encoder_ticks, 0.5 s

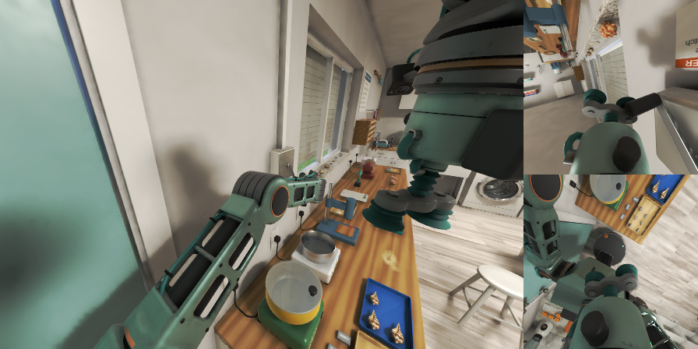R joints 161 3 58 72 -68 -106 -102, 314 29 1534, 0 10 -100, 70 -71 -7, 40. L joints 124 1 7 57 29 14 -19, 864 334 1331, 90 41 -16, -32 85 41, 40. Torso joints 787. Camera 124 54 1628, 75 56 -35, 59 -80 0
3884,2086,2713,2864,1278,844,889,40,3462,2054,2122,2702,2379,2205,1836,40,787

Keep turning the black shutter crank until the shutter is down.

3889,2088,2715,2869,1277,846,892,40,3636,2083,2147,3111,2456,2406,1961,40,786
